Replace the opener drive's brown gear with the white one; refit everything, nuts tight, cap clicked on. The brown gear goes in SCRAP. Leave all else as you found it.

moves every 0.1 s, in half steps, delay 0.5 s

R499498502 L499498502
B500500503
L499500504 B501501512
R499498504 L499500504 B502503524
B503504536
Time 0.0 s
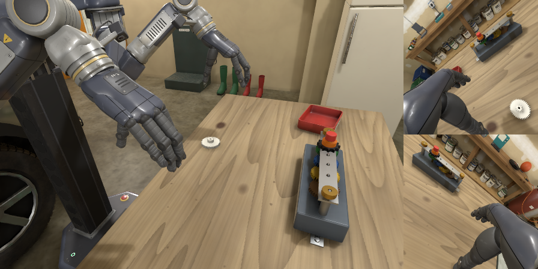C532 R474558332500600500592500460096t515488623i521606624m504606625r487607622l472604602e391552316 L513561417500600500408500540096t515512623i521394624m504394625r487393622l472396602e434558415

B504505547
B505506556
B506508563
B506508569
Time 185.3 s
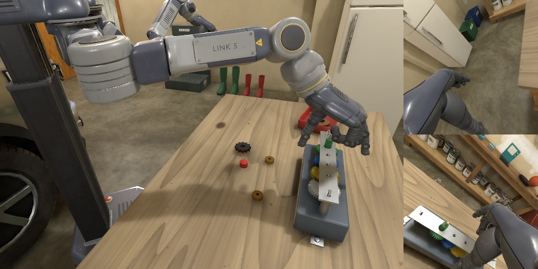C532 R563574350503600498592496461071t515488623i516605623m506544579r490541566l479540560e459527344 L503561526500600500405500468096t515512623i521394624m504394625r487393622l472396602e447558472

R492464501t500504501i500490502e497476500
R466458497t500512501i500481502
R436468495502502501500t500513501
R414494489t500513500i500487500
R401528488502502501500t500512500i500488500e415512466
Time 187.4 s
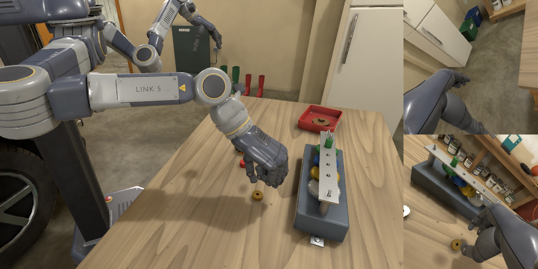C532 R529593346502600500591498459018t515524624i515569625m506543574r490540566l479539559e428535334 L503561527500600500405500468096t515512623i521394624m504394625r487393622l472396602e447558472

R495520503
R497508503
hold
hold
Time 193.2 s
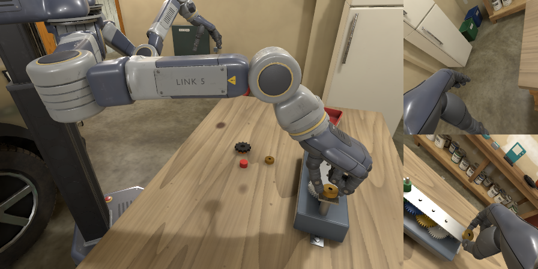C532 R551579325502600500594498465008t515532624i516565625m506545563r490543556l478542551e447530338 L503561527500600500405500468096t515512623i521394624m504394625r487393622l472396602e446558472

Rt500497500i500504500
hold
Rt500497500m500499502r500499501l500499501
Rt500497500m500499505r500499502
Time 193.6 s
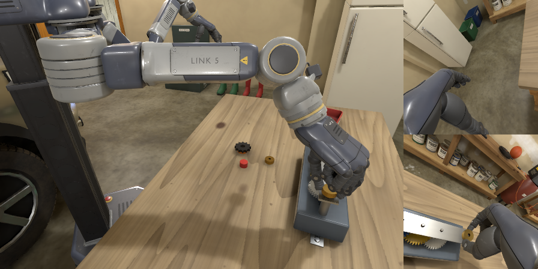C532 R551579325502600499576498435009t515531624i516564625m506545563r490543556l478542551e451524340 L503561527500600500405500468096t515512623i521394624m504394625r487393622l472396602e447558472

Rt500494500i499503500m500500506r500498506l501498505
R493498505t500491500i499507500m500500506r500499504l501499504
R488498511m500499505r500498507l501498504
R483498514m500499504r500499505l500499505
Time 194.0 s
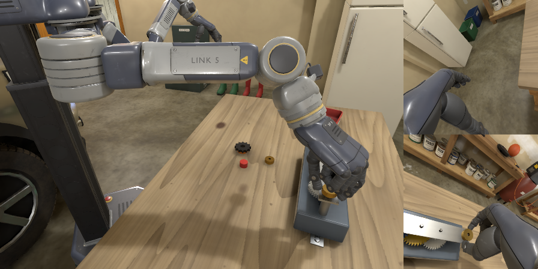C532 R551579325501600499575498434014t515528624i516568625m506545563r490543556l478542551e451524340 L503561526500600500405500468096t515512623i521394624m504394625r487393622l472396602e447558472

R480498511m500499504
R469498499r500500502
R460500491500498500500e468498488
R460500497500496500500i500494500e469496489
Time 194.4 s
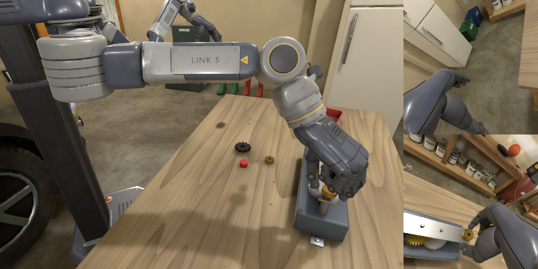C532 R551579326501600499575498434021t515522624i515572625m506545569r490541560l478540555e451524340 L503561526500600500405500468096t515512623i521394624m504394625r487393622l472396602e447558472

R474498512500496500500i501495500e485496495
R495498527i500499500
R513498537500496500500
R527496536i500501500
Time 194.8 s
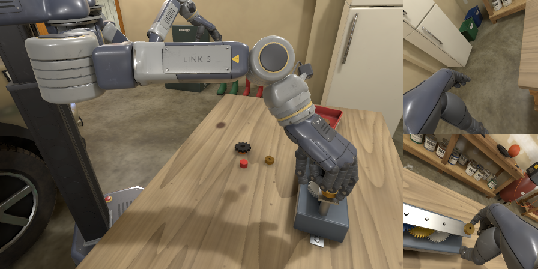C532 R547579327502600499575498434030t515518624i515581626m506543574r490540565l478539559e447524338 L504561527500600500405500468096t515512623i521394624m504394625r487393622l472396602e447558472

R538496538501494498500
R538500520500494500500i501509501
R524504494502494501500i501509501
R501500474i500502500
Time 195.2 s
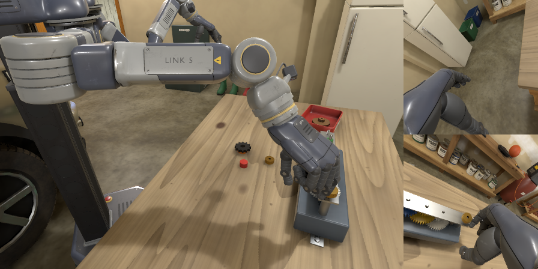C532 R542579328501600499576498436027t515517624i515575625m506543574r490540566l478539560e442523337 L503561526500600500405500468096t515512623i521394624m504394625r487393622l472396602e447558472

R482494463500496500500e481500494
R469494462498496499500i499498500e474498490
R458496463e465500488
R459496483500500500500i498490499e471500491
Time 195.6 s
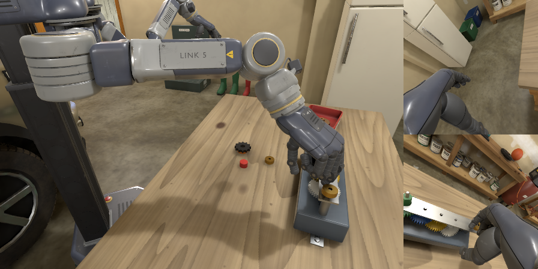C532 R548579334501600499578498438027t515517624i515575625m506543574r490540566l478539560e448524339 L503561527500600500405500468096t515512623i521394624m504394625r487393622l472396602e447558472

R472496508500496500500i500490499
R493498526i500498500
R510498538500498500500i500501500
R523500538500496500500
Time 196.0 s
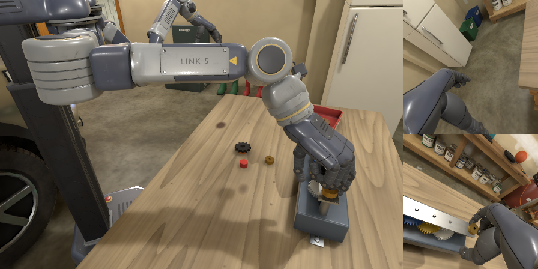C532 R548580329501600500581499441031t515518624i517584626m506543574r490540566l478539560e445524338 L504561527500600500405500468096t515512623i521394624m504394625r487393622l472396602e447558472

R534500540
R536500523500494500500i501509501
R524502494i500509501
R502500473500496500500i500502500e500502500
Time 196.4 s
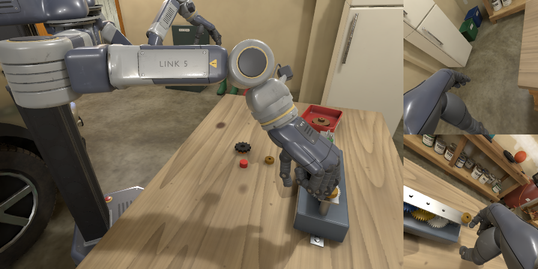C532 R541579328501600499581498442027t515517624i515574625m506543574r490540566l478539560e440524336 L503561526500600500405500469096t515512623i521394624m504394625r487393622l472396602e447558472

R485496463501496498500i500499500e488500495
R470494461501496498500
R460496460497498500500
R462498480i498490500
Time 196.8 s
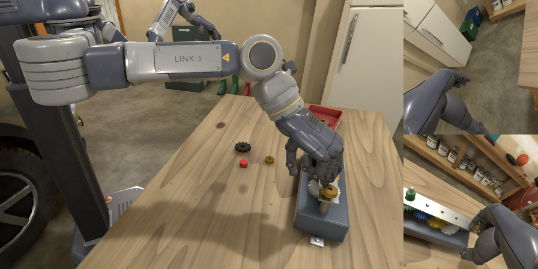C532 R547579334501600499583498444027t515518624i515575625m506543574r490540566l478539560e446524338 L503561527500600500405500468096t515512623i521394624m504394625r487393622l472396602e447558472

R472498508500498500500i499490500
R490496526500496500500i500498500
R507498538500496500500i500501500
R521498540
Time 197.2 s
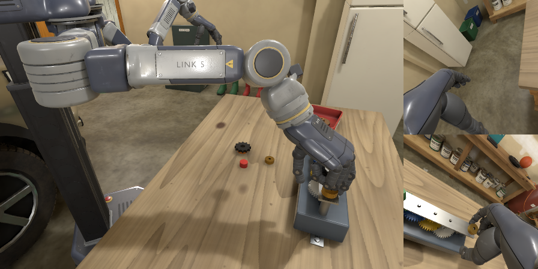C532 R547579328502600500585499447031t515518624i517584626m506543574r490540566l478539560e444525337 L503561527500600500405500468096t515512623i521394624m504394625r487393622l472396602e446558472

R531498540501496498500e532498509
R533500523500494500500i501509501e529498509
R524502497i500509501e520504507
R505498476500496500500i500502500e502506501
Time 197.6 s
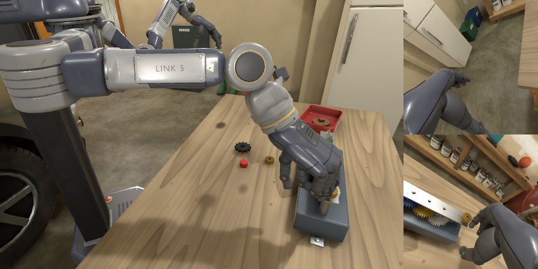C532 R541579327501600499586498449027t515517624i515574625m506543574r490540566l478539560e439525336 L503561526500600500405500469096t515512623i521394624m504394625r487393622l472396602e446558472

R487496463501496498500e490506496
R473496458501496498500i500498500
R463496460
R462498477499500502500i498491499
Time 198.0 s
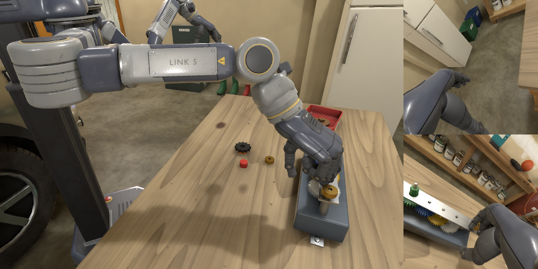C532 R546579333501600499587498450027t515518624i515575625m506543574r490540566l478539560e444525337 L503561527500600500405500468096t515512623i521394624m504394625r487393622l472396602e446558472

R472498505500496500500i499490499
R490498526i500497499
R504498538500498500500i500501500
R517498541499496502500
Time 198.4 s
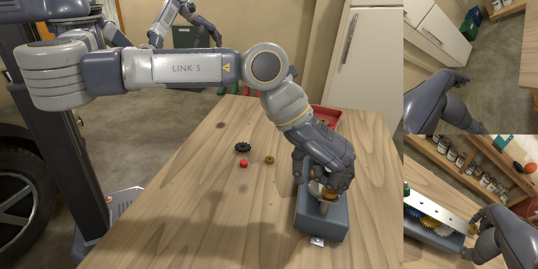C532 R547579328502600500589498454031t515518624i517584626m506543574r490540566l478539560e443526337 L504561527500600500405500468096t515512623i521394624m504394625r487393622l472396602e446558472

R529498543500494500500i501503501e527494508
R532500528i501508501
R523502498500496500500i500508501
R505500476i500502500
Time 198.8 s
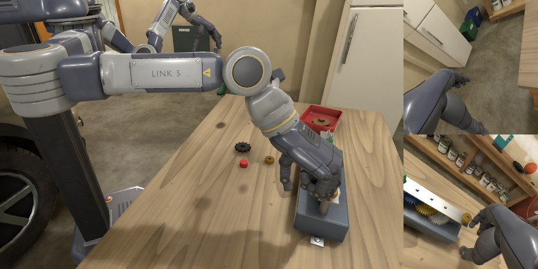C532 R541579326502600500589498455027t515517624i515575625m506543574r490540566l478539560e438527335 L503561526500600500405500469096t515512623i521394624m504394625r487393622l472396602e446558472

R492496464501496498500i500499500
R490496472
Ri498498500
Ri498495500
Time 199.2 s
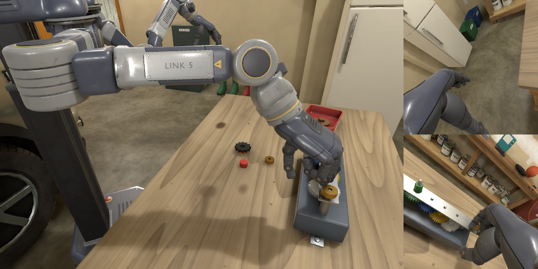C532 R546579333501600499590498457027t515518624i515575625m506543574r490540566l478539560e443526337 L503561527500600500405500468096t515512623i521394624m504394625r487393622l472396602e446558472

Ri498493499
Ri498491499
Ri498489499
Ri499488499
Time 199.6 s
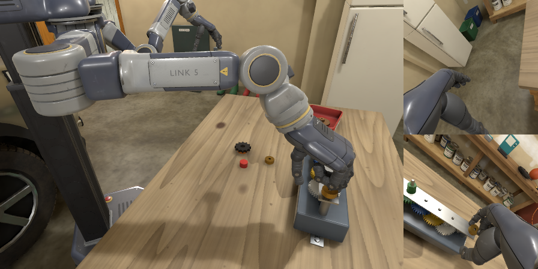C532 R548580329502600500592498460030t515518624i517581626m506543574r490540566l478539560e443528337 L503561527500600500405500468096t515512623i521394624m504394625r487393622l472396602e446558472

Ri500487499
Ri501485499
Ri501484499
Ri501483498
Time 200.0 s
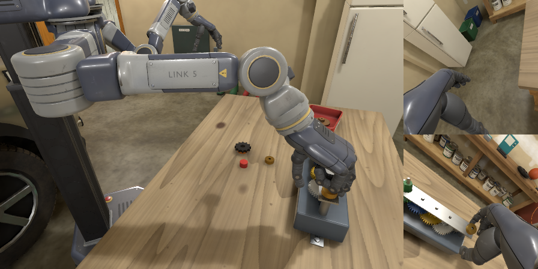C532 R547580328502600500592498460031t515517624i515583626m506543574r490540566l478539560e443528337 L504561526500600500405500468096t515512623i521394624m504394625r487393622l472396602e446558471

Ri501483498
Ri502482498
R487496497i502481498
R476496485
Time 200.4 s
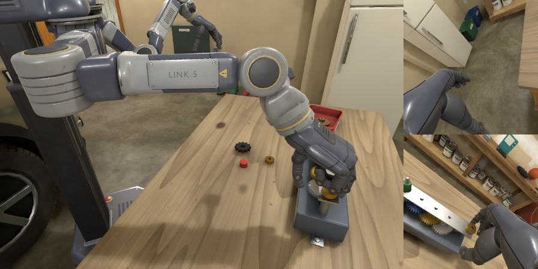C532 R548580327502600500592498460030t515517624i514582626m506543574r490540566l478539560e443528337 L504561526500600500405500468096t515512623i521394624m504394625r487393622l472396602e446558472

R466496475499500502500i502480497
R464496487i502479496
R474496509500498500500i502488497e484496497
R489498528i499508501e496490499
R506500539i499514503
R517500541500498500500i499514503
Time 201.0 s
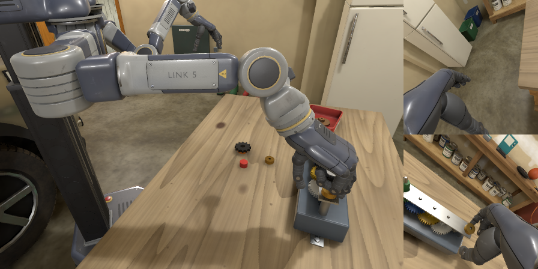C532 R547579326502600500592498460030t515517624i514581626m506543574r490540566l478539560e442528336 L504561526499600500405500468096t515512623i521394624m504394625r487393622l472396602e446558472

R521500534
R524500518i500510501
R520500496500498500500
R505498476i500502500
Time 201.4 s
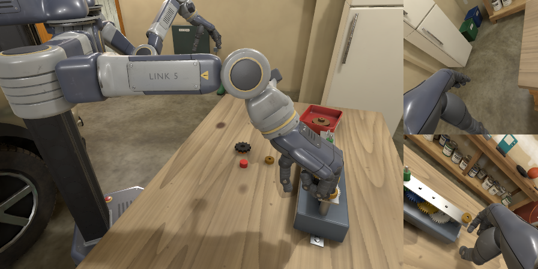C532 R541579326502600500592498460020t515518624i516562623m506543574r490540566l478539560e437527335 L503561527500600500405500468096t515512623i521394624m504394625r487393622l472396602e447558472

R492496461i499500500
R477496456i499499500e487502497 Le502500501
R467498456i498497500e477502493
R466498475500500500500i498491499e477502493
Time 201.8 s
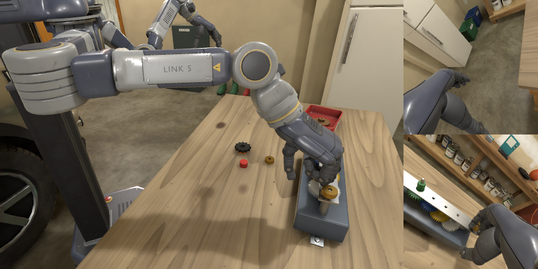C532 R546579333501600499592498461027t515518624i515576625m506543574r490540566l478539560e442527336 L503561527500600500405500468096t515512623i521394624m504394625r487393622l472396602e446558472

R470496503500498500500i499490499e483498496
R486496528i500498500e491498498
R501498541e504498501
R516498543500498500500e517494504
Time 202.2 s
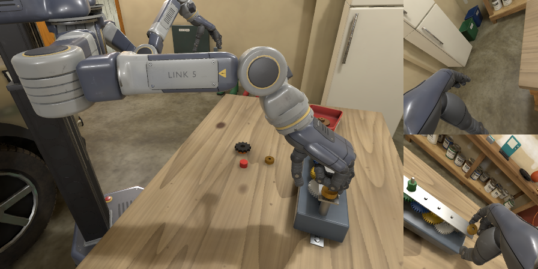C532 R547579327502600500593498463032t515517624i516584626m506543574r490540566l478539560e442528337 L504561527500600500405500468096t515512623i521394624m504394625r487393622l472396602e446558472

R527500542i501503500e530494508
R530500523i501507501
R523500498500498500500i500508501
R507498474i500502500
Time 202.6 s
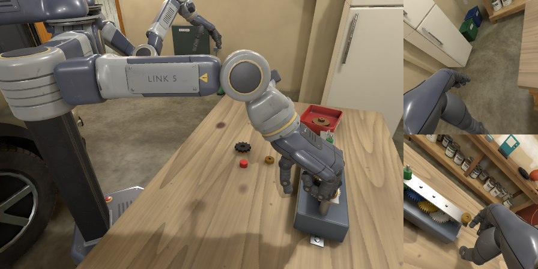C532 R541579326502600500593498463027t515517624i514575625m506543574r490540566l478539560e437528335 L503561526500600500405500469096t515512623i521394624m504394625r487393622l472396602e446558472

R492496461
R479496458500498500500i499499499
R467498456
R464498474i498491499
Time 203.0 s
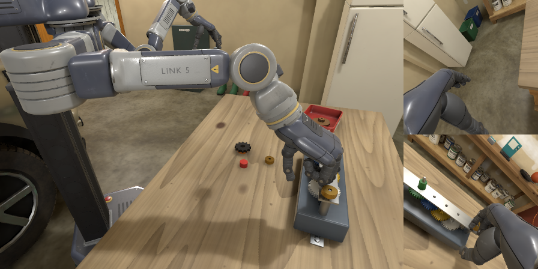C532 R546579333501600500593498464027t515518624i515575625m506543574r490540566l478539560e441527336 L503561527500600500405500468096t515512623i521394624m504394625r487393622l472396602e447558472

R472498502i500490500
R488496526498498499500i500497500
R501498541i500500501e503492500
R513498543e520488504
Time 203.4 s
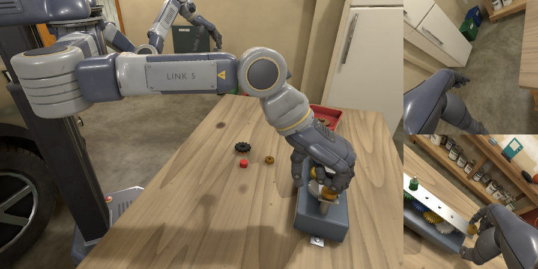C532 R547579327502600500594498466031t515518624i517584626m506543574r490540566l478539560e442529336 L503561527500600500405500468096t515512623i521394624m504394625r487393622l472396602e447558472

R524498545i501503501e529494506
R529500525i501507501e530502508
R523500498500498500500i500508500e524506505
R507500474i500502500e511508502
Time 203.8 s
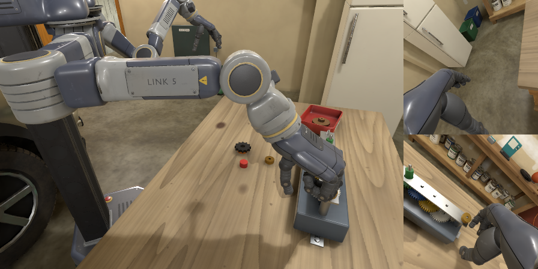C532 R541579325502600500594498466027t515517624i515575625m506543574r490540566l478539560e437529335 L503561526500600500405500469096t515512623i521394624m504394625r487393622l472396602e447558472

R493496462500498500500e501506498
R480498456500498500500i499499500e490506496
R470498455
R465498473i498491499
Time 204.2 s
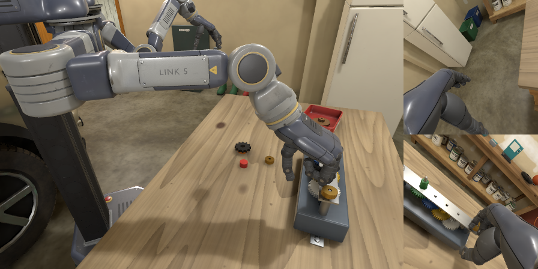C532 R545579332502600499594498466027t515518624i515575626m506543574r490540566l478539560e441527336 L503561527500600500405500468096t515512623i521394624m504394625r487393622l472396602e447558472

R470498501500500500500i499489499
R485496527i500497500
R500498540500498500500i501500500
R513498543
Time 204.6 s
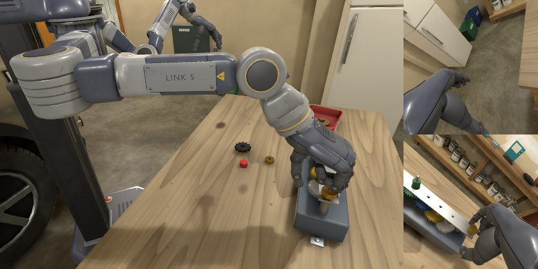C532 R547579327502600500595498469031t515518624i517584626m506543574r490540566l478539560e442529336 L503561527500600500405500468096t515512623i521394624m504394625r487393622l472396602e446558472

R523500544i501504500
R527500526500496500500i500507501
R523500498i500507501
R508498475i500501500e511500502
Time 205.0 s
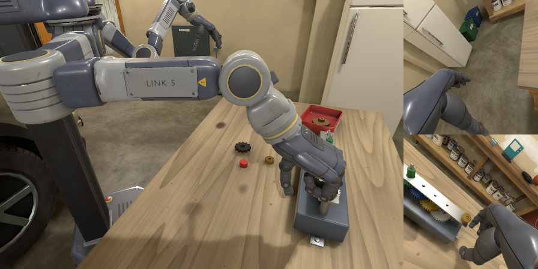C532 R541579325502600500595498469027t515517624i514574625m506543574r490540566l478539560e436529335 L503561526500600500405500469096t515512623i521394624m504394625r487393622l472396602e447558472

R496496462
R483496456498500499500
R471498454i498498500
R465498470500500500500i498492500
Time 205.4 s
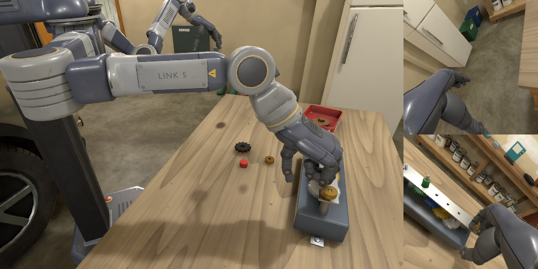C532 R545579332501600500595499470027t515518624i515576625m506543574r490540566l478539560e440529336 L503561527500600500405500468096t515512623i521394624m504394625r487393622l472396602e447558472

R469496497i499489500
R485496527i500497500
R500498543
R512498545499498502500i500502500e514488502
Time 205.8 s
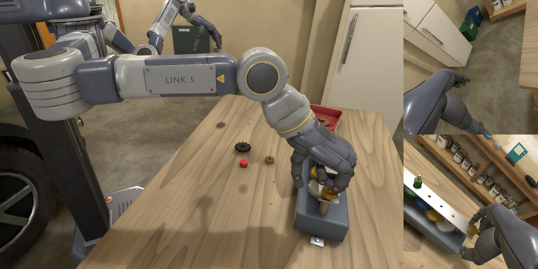C532 R547579327502600500596498472031t515518624i517583625m506543574r490540566l478539560e442530336 L503561527500600500405500468096t515512623i521394624m504394625r487393622l472396602e447558472

R522498548
R530498542i502502500
R535498533503492497500i502505501
R529500506i501511502
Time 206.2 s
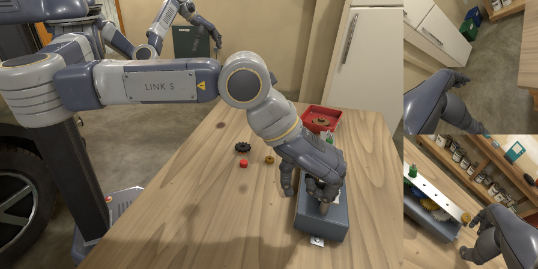C532 R541579324502600500596498472027t515517624i515575625m506543574r490540566l478539560e436530335 L503561526500600500405500469096t515512623i521394624m504394625r487393622l472396602e447558472

R511502469500496500500i500513502
R497502470
hold
Ri498499499
